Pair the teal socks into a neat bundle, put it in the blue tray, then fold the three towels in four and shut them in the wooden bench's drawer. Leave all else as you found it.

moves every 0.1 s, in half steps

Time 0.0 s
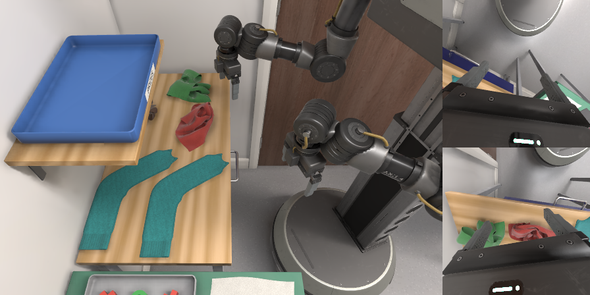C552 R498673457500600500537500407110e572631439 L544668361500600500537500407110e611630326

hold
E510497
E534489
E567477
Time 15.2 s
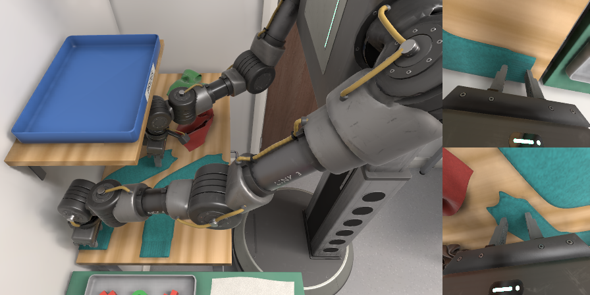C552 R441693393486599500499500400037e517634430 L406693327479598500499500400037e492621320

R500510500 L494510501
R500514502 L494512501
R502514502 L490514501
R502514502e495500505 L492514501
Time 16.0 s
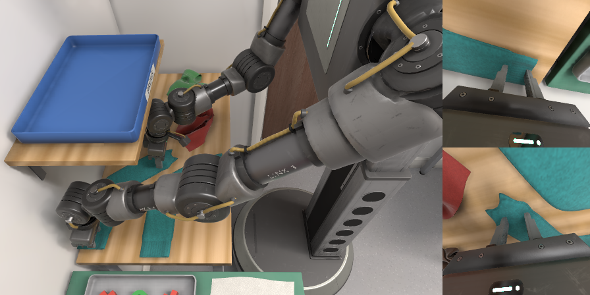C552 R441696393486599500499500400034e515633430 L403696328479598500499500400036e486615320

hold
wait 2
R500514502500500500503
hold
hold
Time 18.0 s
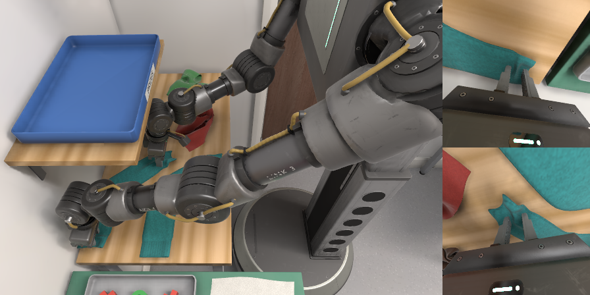C552 R440696393486599500499499400024e516634430 L403696328479598500499500400023e487616320

R500506502502500498495 L502506500500498500496
hold
R500504500500500500500
hold
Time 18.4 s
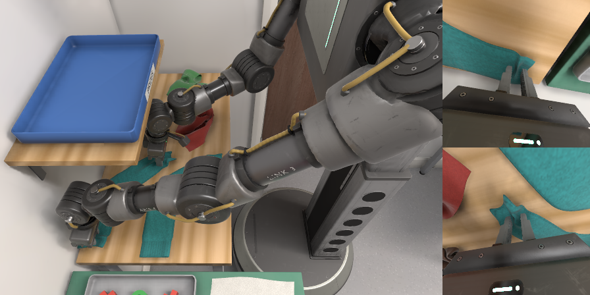C552 R440696393486599500499500400019e516634430 L403696328479598500499500400019e487616320

R500506502500500500496 L502506498500500498496
hold
hold
hold
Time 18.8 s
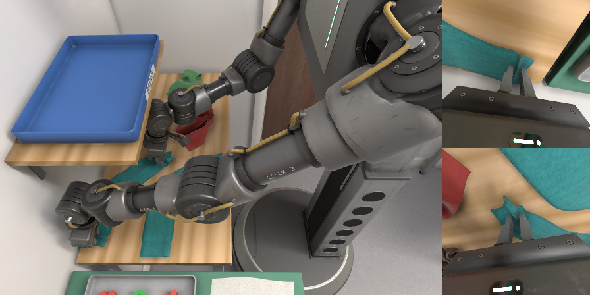C552 R440696393486599500499500400015e516634430 L403696328479598500499500400015e487616320

R500504502500500500496 L502506500500500500496
hold
hold
hold
R500506500500500498496 L502506500500500498496
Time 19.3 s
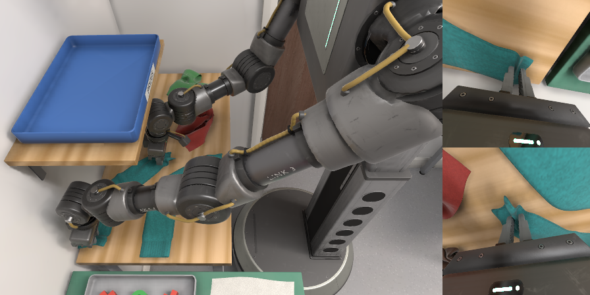C552 R440696393486599500499500400011e516634430 L403696328479598500499500400012e487616320

hold
L500506498
hold
R502504502500500500495 L500504498500500500495
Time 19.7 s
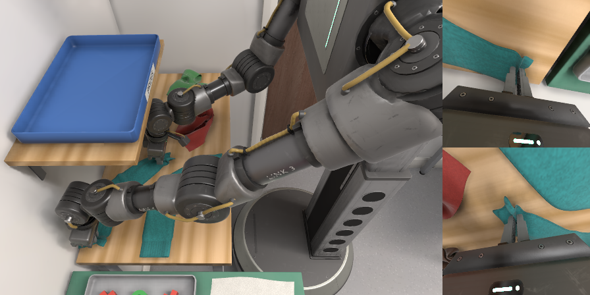C552 R440696393486599500499500400006e516634430 L403696328479598500499500400006e487616320

hold
R500506500
L502506500
hold
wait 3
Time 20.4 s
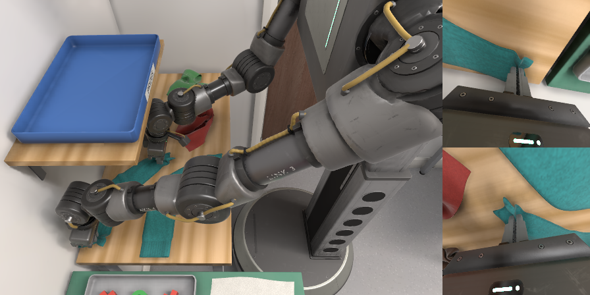C552 R440696393486599500499500400003e516634430 L403696328479598500499500400003e487616320

R502498500 L504500501
R505492497 L506492503
R507482495 L508482503
R511472493 L510474503
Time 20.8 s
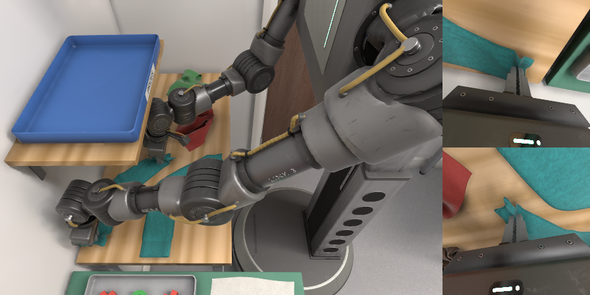C552 R441694392486599500499500400003e517634430 L404694328479598500499500400003e490619320

R513470492 L511470506
R515474492 L513472506
R515478492 L516478504
R519480491 L520482503
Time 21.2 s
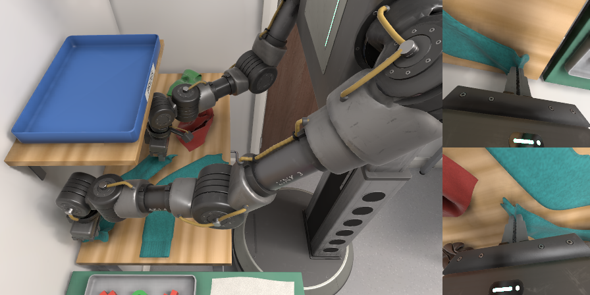C552 R444689391486599500499500400003e518635431 L407688329479598500499500400003e494623320

R524480489 L526482502
R530482490 L530482502
R533484492 L534484503
R535488493 L536486503
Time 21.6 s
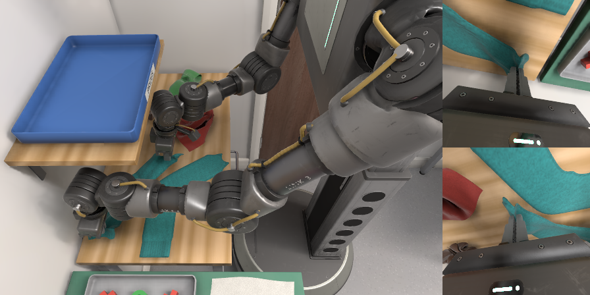C552 R450685389486599500499500400003e522637432 L413685329479598500499500400003e501628320

R535490493 L536490501
R537494493 L536494501
R537498493 L538498499
R539500493 L541500497
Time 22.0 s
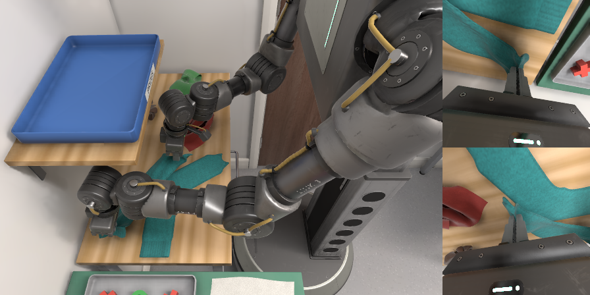C552 R458683387486599500499500400003e526639435 L421683330479598500499500400003e509633320

R541502495 L543502496
R543502496 L543502494
R541502495 L543502494
R539502495 L539502495
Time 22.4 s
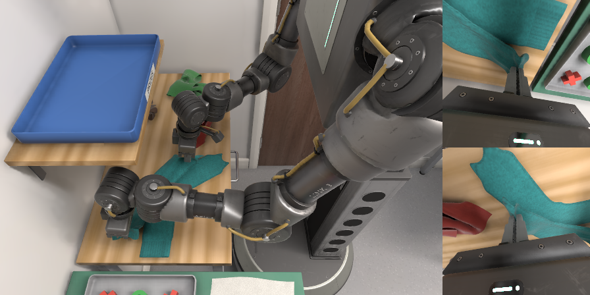C552 R466683386486599500499500400003e531640438 L429683329479598500499500400003e518637319

R535504497 L535506495
R533510496 L531510496
R531514498 L531514496
R531518498 L531518496
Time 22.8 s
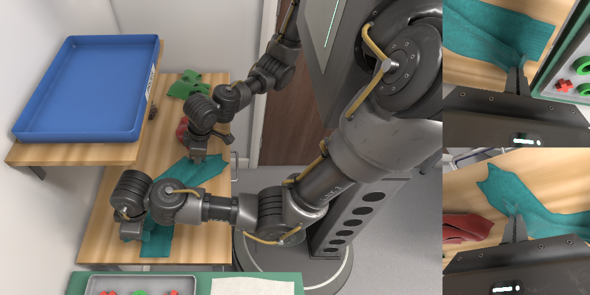C552 R474685385486599500499500400003e535642441 L437685327479598500499500400003e525640318

R529522498 L529520498
R529524496 L529524498
R527524498 L527524498
R522524499 L525522497
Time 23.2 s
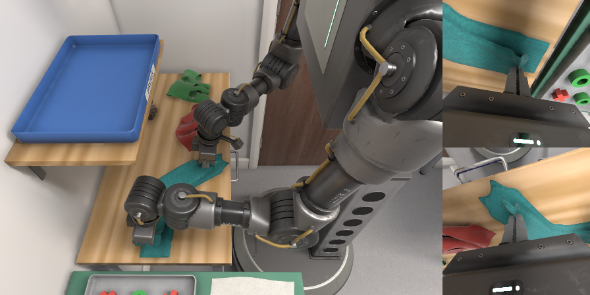C552 R480690385486599500499500400003e538642443 L443690327479598500499500400003e531641317

R518522498 L520520499
R516518498 L516518498
R514514500 L512514500
R508508499 L508510499
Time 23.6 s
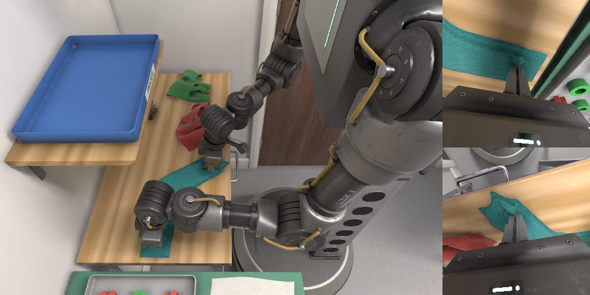C552 R483694384486599500499500400003e540643445 L447694327479598500499500400003e535642316

L504504499
R500502500
L500500500
R500500500
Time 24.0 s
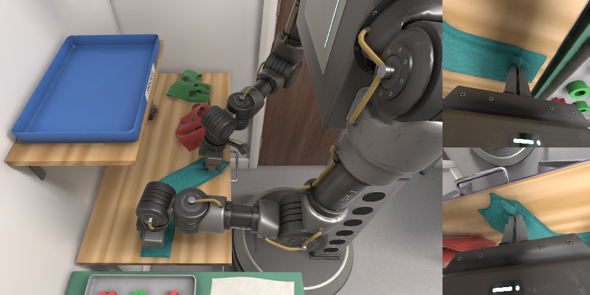C552 R484695384486599500499500400003e540643445 L447694326479598500499500400003e536642316

hold
hold
R502500500 L502500500
L506500499
R504500503 L510500499
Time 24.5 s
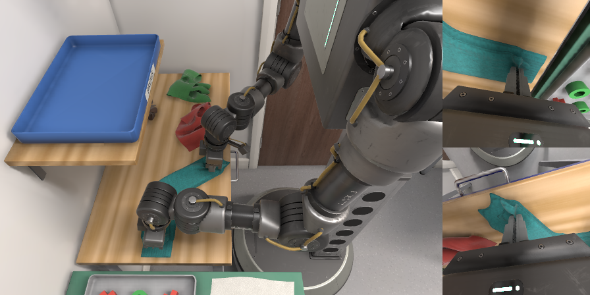C552 R484695384486599500499500400003e540643445 L448694326479598500499500400003e536642316

R504502503 L512502500
R504502501 L510502499
R504502501 L508504499
R502504500 L504506499
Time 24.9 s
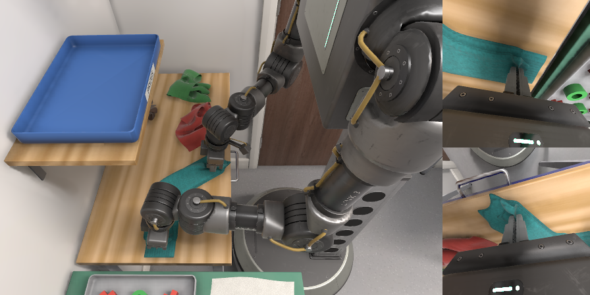C552 R485695385486599500499500400003e541643445 L450695326479598500499500400003e538643316

R500506500500498500510 L502506498500500500510
R500506502500498500505 L500504498500500500505
R502502502500500500505 L500504498500500500509
R501502504 L499502496
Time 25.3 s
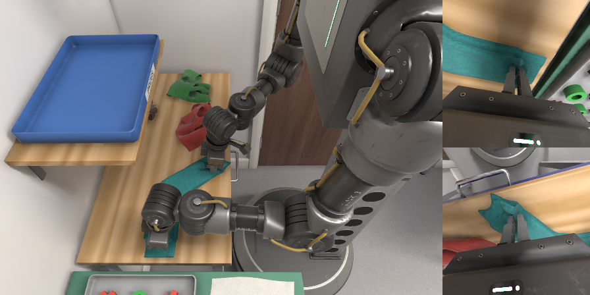C552 R485696385486599500499500400012e541643445 L450695326479598500499500400007e538643316

R499502506500500500511 L499502494500500500511
R499502508 L499502494
R499502510500500500506 L501502494500500500506
R501502510 L499502490
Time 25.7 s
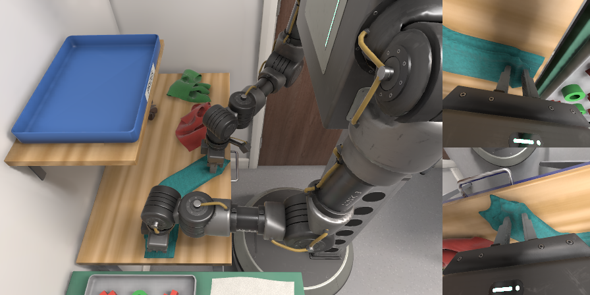C552 R485696387486599500500500400024e542643446 L450695324479598500499500400024e539643316

R501502510500500500506 L499502490500500500506
R499502508 L499502492
R499502506500500500506 L499502494500500500506
R499502506 L499502494
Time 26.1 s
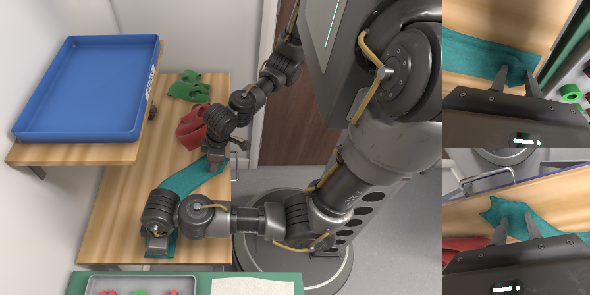C552 R485696388486599500500500400035e542643447 L450695323479598500499500400036e539643316

hold
L500502498
hold
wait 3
R502496502 L500504500
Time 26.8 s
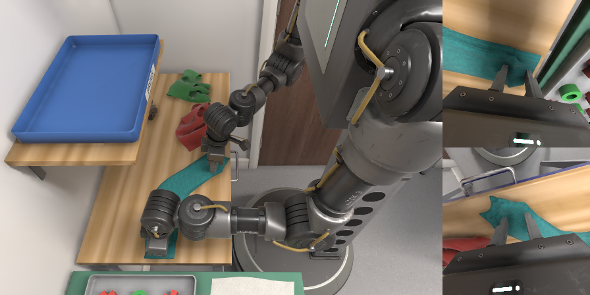C552 R485696388486599500500500400035e543643448 L450695322479598501499500400036e539643316

R502490502 L500504500500500500496
R502480502502500502500 L500504500
R502474502 L500504500498500500490
R501472504 L500504502
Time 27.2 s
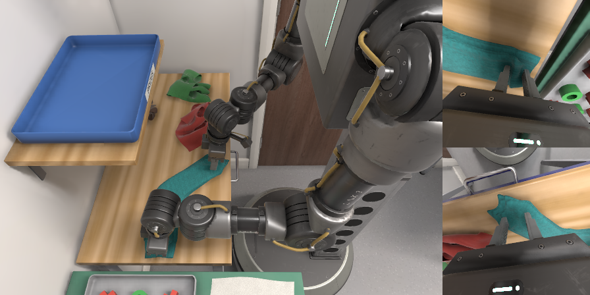C552 R485692389485599500500500400035e541643449 L450696323479598500499500400026e539643316

R503474505500500502500 L500504502500500500497
R503474510 L499504504
R503478521499500504500 L499504504500500500497
R503478537 L499504506
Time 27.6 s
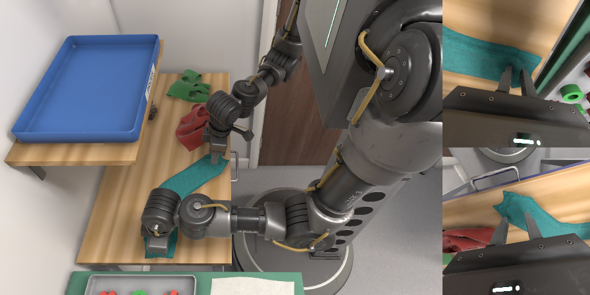C552 R486686391483599500500500400035e541643453 L450696323479598501499500400020e539643316

R505478549499500504500 L499504506500500498495
R506478563501500504500 L501504506
R506480573501500506500 L501504506498500500497
R505480579499500506500 L501504508
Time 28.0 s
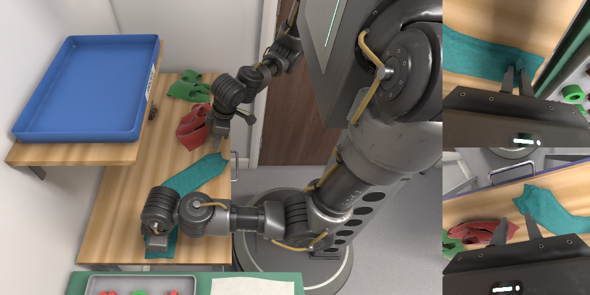C552 R487682404480598500500500400035e546642464 L450696325479598500499500400012e538643316

R507480586499500504500 L499504506500500500496
R508478590501500504500 L499504506
R508480592501502506500 L499504506500500500495
R506482592501502506500 L499504506
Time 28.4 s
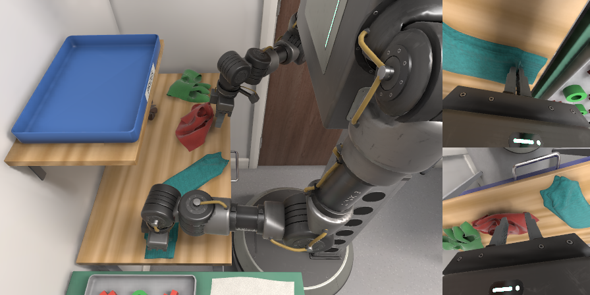C552 R489677423476597500499500400035e558640474 L450696326479598500499500400004e538643316

R506484588501500506500 L499504504
R505484581501500506500
R504486573501500504500 L502504502
R501490565501500504500
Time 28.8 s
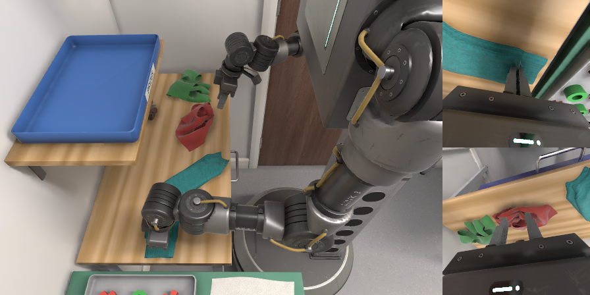C552 R491673441472596500499499400035e572638476 L450696326479598500499500400004e538643316

R501492555501500504500
R501494538501500504500
R501496524
R500500512
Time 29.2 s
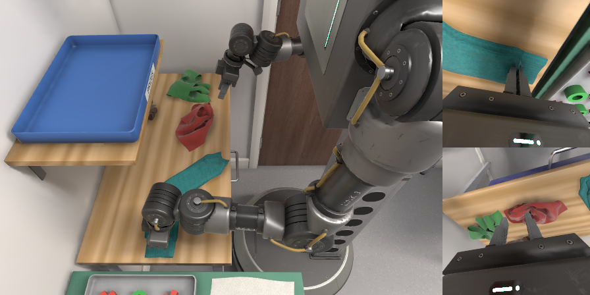C552 R491672449470595500500500400035e578638472 L450696326479598500499500400004e538643316

hold
hold
hold
hold
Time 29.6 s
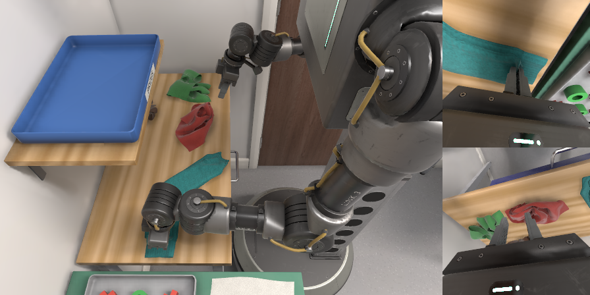C552 R491672450470595500500500400035e578638472 L450696326479598500499500400004e538643316

hold
L500500500
L500494498500500500510
L501494496502500500507
L499496492502500500518
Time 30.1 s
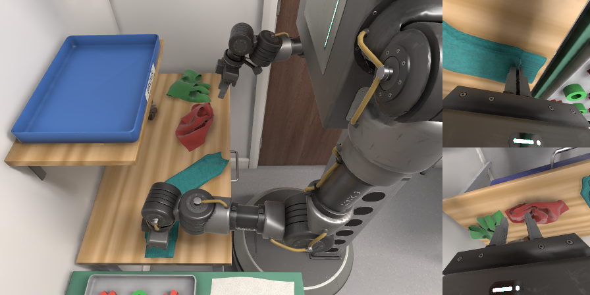C552 R491672450470595500500500400035e578638472 L450695326479598500499500400004e539643316

L499498490504500501500
L500498488504500501522
L502498488504502499500
L502498488502502498510
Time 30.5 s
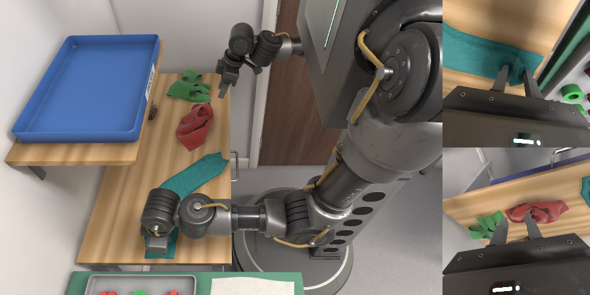C552 R491672450470595500500500400035e578638472 L450694324479598503499503400033e539643319

L499500490502500500500
L501500494502500500500
L501500496502500500500
hold
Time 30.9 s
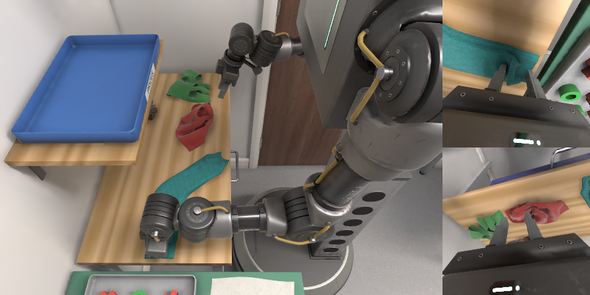C552 R491672450470595500500500400035e578638472 L450694322479598505498505400043e539643321

hold
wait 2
L500502500
L500504502
L500506502
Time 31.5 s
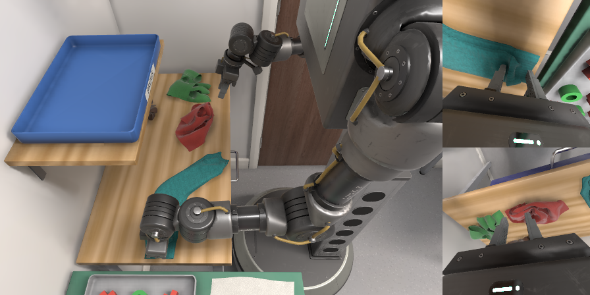C552 R491672450470595500500500400035e578638472 L450695322479598505498505400043e539643321

L499508504
L499508504
L502506502
hold
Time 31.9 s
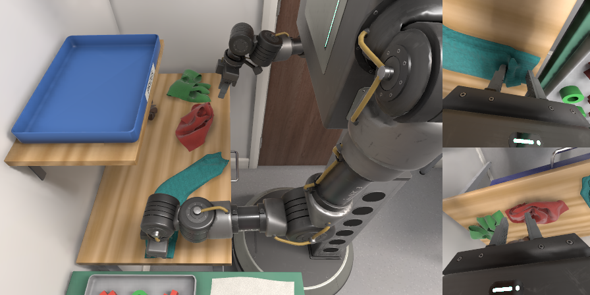C552 R491672450470595500500500400035e578638472 L450696322479598505498504400043e539643320

L500506502500500500496
L501506504
L501506506502500498491
L501506506
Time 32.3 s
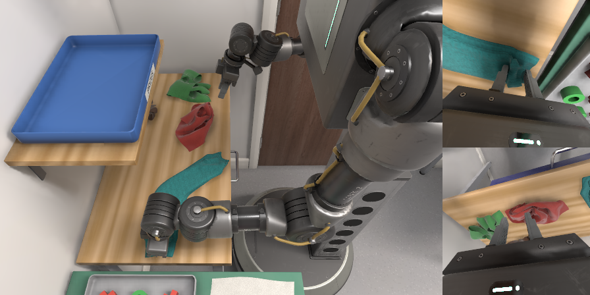C552 R491672450470595500500500400035e578638472 L450696323479598505498505400034e539643320

L501506506502500498496
L501506506
L501504506502500500495
L501504506504502501500
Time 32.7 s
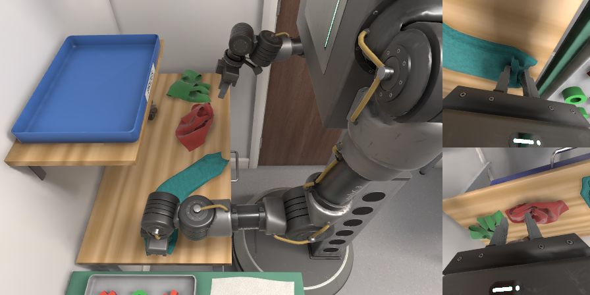C552 R491672450470595500500500400035e578638472 L450696324479598506498505400025e539643321

L501506506504502501495
L501506508
L501506508502500498496
L501506506504500499500
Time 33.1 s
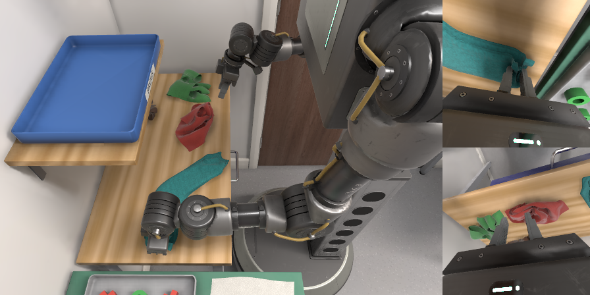C552 R491672450470595500500500400035e578638472 L450696325479598507498507400017e539643322

L501506506504500499495
L501506508506500499500
L501506508506502499496
L501506508
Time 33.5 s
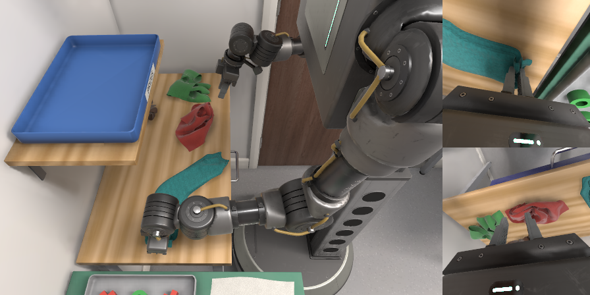C552 R491672450470595500500500400035e578638472 L450696326479597511497510401008e538642326

L501506508
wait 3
L502506502
hold
hold
